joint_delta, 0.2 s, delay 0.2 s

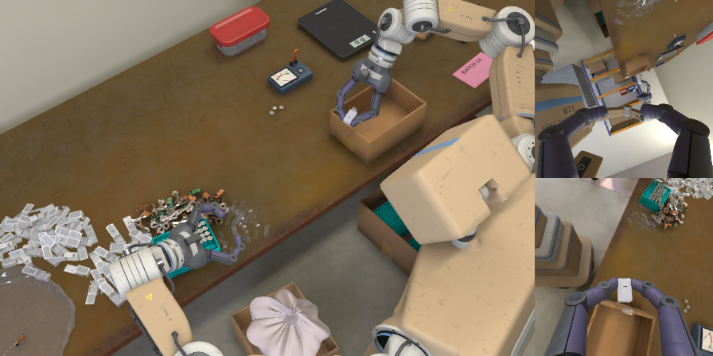R joints 130 59 -99 98 -74 38 140, 437 -278 170, 16 56 -81, 99 -3 17, 12, tips 0 -14 145, 0 15 146. L joints 104 36 -79 64 -69 63 -72, 468 125 208, -20 -92 -34, 88 -32 34, 42, tips 0 30 130, 0 -29 131. Torso joints 287. Camera -103 696 1365, 39 -48 -78, -82 -57 -6

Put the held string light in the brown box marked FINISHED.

R565607436493486482560489t500527485i500459472 L501500500500500500501500t500500500i500500500 T499
